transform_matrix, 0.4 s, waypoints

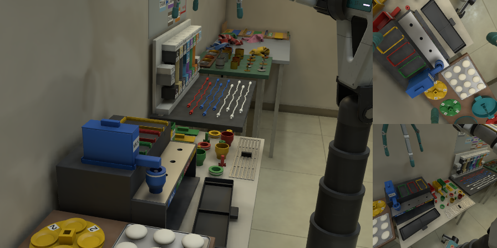R 491 -24 602, 0 0 -100, 0 100 0, 175, tips 0 -96 200, 83 48 200, -83 48 200. Base. Camera 765 1079 742, -20 -91 -37, -98 20 3
matrix: -1.000 -0.002 -0.003 0.491 -0.002 1.000 -0.002 -0.024 0.003 -0.002 -1.000 0.602; gripper: 0.175; thumb: 0.000 -0.096 0.200; index: 0.083 0.048 0.200; middle: -0.083 0.048 0.200
base: 0.000 0.000 0.000

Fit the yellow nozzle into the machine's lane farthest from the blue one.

matrix: -1.000 0.020 -0.003 0.463 0.020 1.000 -0.003 -0.078 0.003 -0.003 -1.000 0.550; gripper: 0.148; thumb: 0.000 -0.079 0.200; index: 0.068 0.039 0.200; middle: -0.068 0.039 0.200
